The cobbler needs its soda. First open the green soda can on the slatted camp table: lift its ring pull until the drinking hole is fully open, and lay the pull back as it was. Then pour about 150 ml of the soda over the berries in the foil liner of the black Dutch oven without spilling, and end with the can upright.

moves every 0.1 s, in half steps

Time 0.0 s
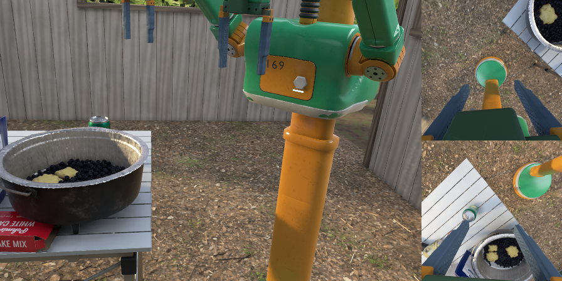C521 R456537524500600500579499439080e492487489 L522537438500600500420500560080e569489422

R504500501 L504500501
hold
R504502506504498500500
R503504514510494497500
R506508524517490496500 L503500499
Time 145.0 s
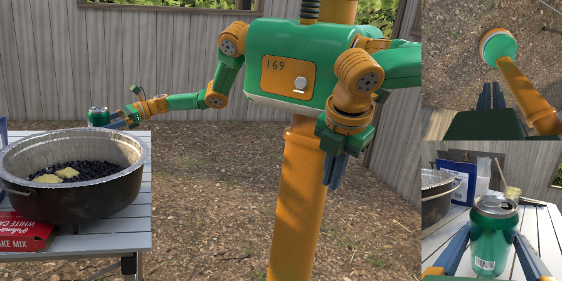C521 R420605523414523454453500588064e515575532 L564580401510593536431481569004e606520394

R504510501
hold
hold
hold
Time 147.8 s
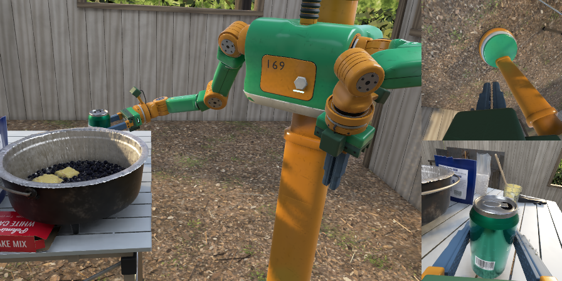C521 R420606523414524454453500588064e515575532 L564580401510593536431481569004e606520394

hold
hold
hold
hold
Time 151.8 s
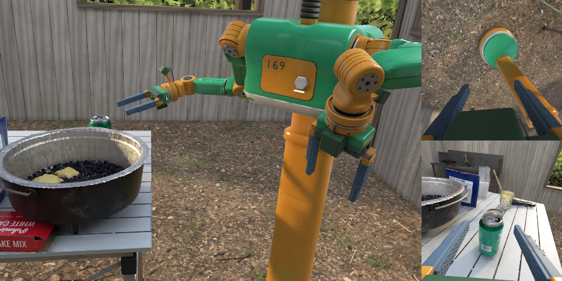C521 R441590534414524455453499588080e537567539 L564580401511593536431481569080e606520394

hold
hold
hold
hold
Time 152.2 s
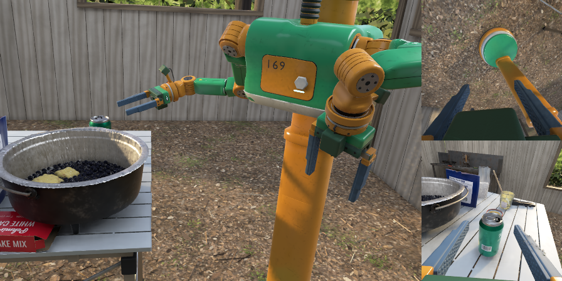C521 R441590534414524455453499588080e537568539 L564580401510593536431481569080e606520394

hold
hold
hold
hold
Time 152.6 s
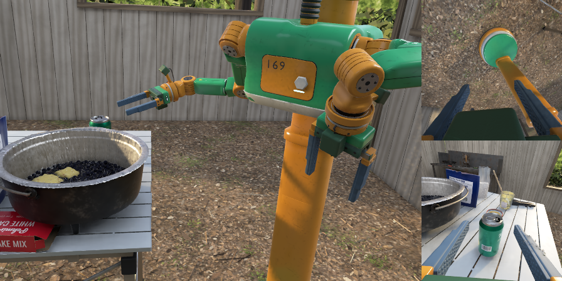C521 R441590534414524455453499588080e537568539 L564580401511593536431481569080e606520394

hold
hold
hold
hold
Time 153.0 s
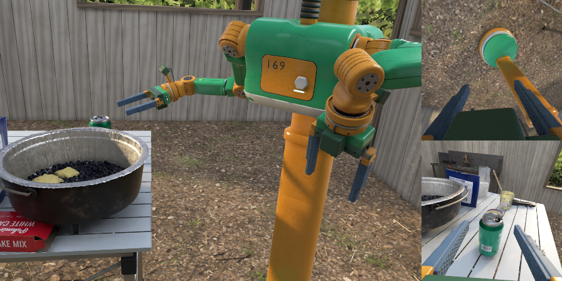C521 R441590534414524455453499588080e537568539 L564580401511593536431481569080e606520394

hold
hold
hold
hold
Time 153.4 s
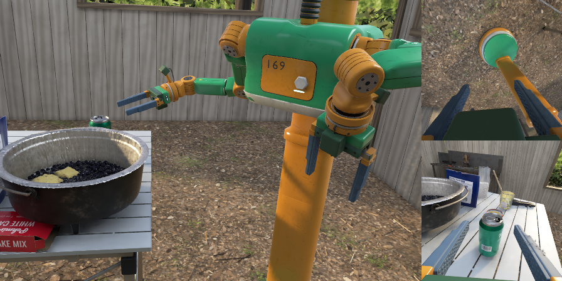C521 R441590534414524455453499588080e537568539 L564580401511593536431481569080e606520394

done
